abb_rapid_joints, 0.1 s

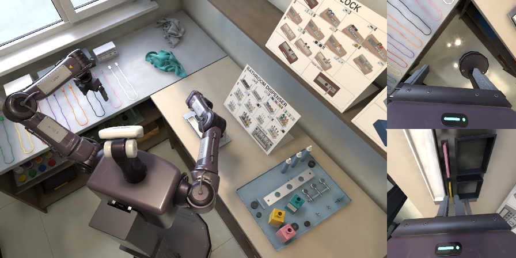R joints 92 -9 -139 46 -75 36 91, 543 -105 840, -21 -27 -94, 79 -62 0, 14. L joints -1 136 1 105 -74 44 112, 399 444 1152, 0 0 -100, 0 -100 0, 110. Torso joints 740. Base. Camera -190 -356 2190, 46 23 -86, 35 -93 -6
T_ROB_R: MoveAbsJ [91.8,-8.9,-139.1,46.1,-74.7,35.7,91.0], vmax, fine, tool0;
T_ROB_R: g_MoveTo 13.7;
T_ROB_L: MoveAbsJ [-1.0,136.4,0.8,104.6,-74.4,44.3,111.8], vmax, fine, tool0;
T_ROB_L: g_MoveTo 110.0;
Set_torso [739.7];
Set_base [0.0,0.0,0.0];

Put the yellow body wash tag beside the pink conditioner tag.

T_ROB_R: MoveAbsJ [97.0,-0.5,-131.7,58.4,-72.6,29.1,95.0], vmax, fine, tool0;
T_ROB_L: MoveAbsJ [-0.9,136.4,0.9,104.8,-74.5,44.3,111.9], vmax, fine, tool0;
